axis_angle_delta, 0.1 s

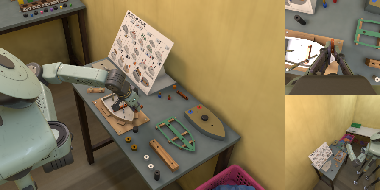R 638 92 83, 44 9 -89, 19 -98 0, 9. Base. Camera 122 -726 1023, 41 62 -67, 83 -55 0

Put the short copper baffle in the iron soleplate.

position: -4.0 2.2 0.0; rotation: -0.02 0.09 -1.00 7.5; gripper: 0.6
base: 0.0 0.0 0.0
